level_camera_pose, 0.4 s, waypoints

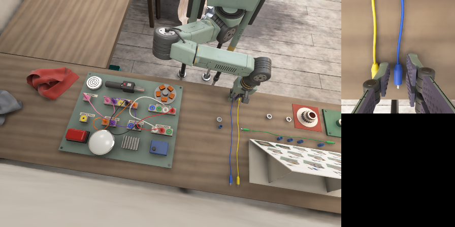R 346 748 373, 0 100 4, -99 0 15, 23. Base. Camera 772, 4 94 35, 100 -4 0
R587687343500600504401500515023 B500500500

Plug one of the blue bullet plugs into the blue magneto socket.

R587688343500600504401500515023
